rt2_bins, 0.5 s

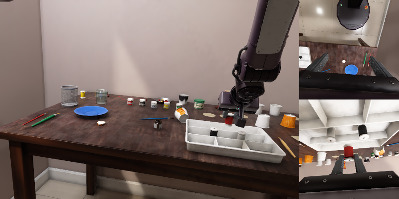R 552 -558 106, 76 0 -65, 0 100 0, 26. L 302 -38 431, 0 0 -100, 0 100 0, 110. Camera -201 -389 317, 96 16 -24, 18 -98 7

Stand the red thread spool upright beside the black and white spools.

0 127 126 94 128 131 128 254 128 128 128 128 128 128 0
